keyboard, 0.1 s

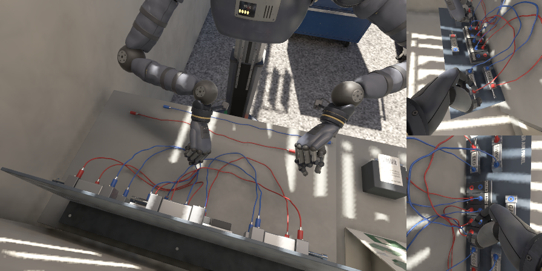R -55 698 301, -56 79 -25, 43 2 -90, 10, tips 15 29 124, 15 65 125, 6 43 74, -10 41 66, -21 39 60. L 298 620 226, 15 64 -75, 98 0 20, 10, tips 15 -29 124, 16 -65 125, 7 -43 74, -10 -40 66, -22 -40 59. Base. Camera 848, -1 88 48, 100 1 0

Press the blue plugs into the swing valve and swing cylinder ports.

R> d1 f9 w1 e1 L> d1 f6 w1
